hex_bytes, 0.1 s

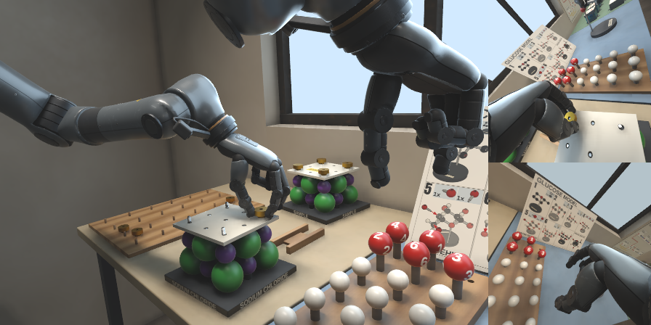R 162 86 332, 0 100 0, 97 0 22, 40, tips 17 8 124, 27 84 125, 6 44 75, -13 40 67. L 12 202 574, 0 100 0, -99 0 11, 16, tips 17 -31 123, 25 -63 125, 6 -65 124, -14 -42 56. Base. Camera 329, -2 20 98, 100 8 0

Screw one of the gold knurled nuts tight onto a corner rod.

80080080080080080096C8008008008008008008008008008008008007FD8038017FC7F4937FBE800800800800800800800800800800800800800800800
